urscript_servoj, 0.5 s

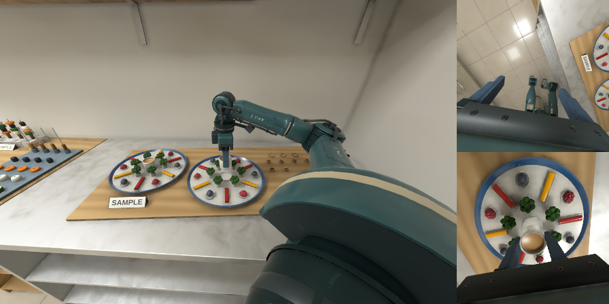R joints 71 76 -56 103 -91 106 -19, 406 -416 101, -1 0 -100, -71 71 1, 46. L joints 142 20 -130 54 -42 107 -157, 507 223 369, 0 0 -100, 0 -100 0, 110. Torso joints 335. Base. Head -49 32. Camera 88 -68 425, 56 -64 -52, -75 -66 0
servoj([1.2315, 1.3270, -0.9837, 1.8058, -1.5796, 1.8498, -0.3296]) # right
rq_move(148) # right
servoj([2.4861, 0.3553, -2.2723, 0.9470, -0.7369, 1.8595, -2.7359]) # left
rq_move(0) # left
set_torso([0.335])
set_base([0.000, 0.000, 0.0000])
set_head([-0.8554, 0.5502])

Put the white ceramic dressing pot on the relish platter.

servoj([1.1828, 1.3446, -1.0024, 1.8178, -1.5974, 1.7854, -0.3375]) # right
rq_move(156) # right
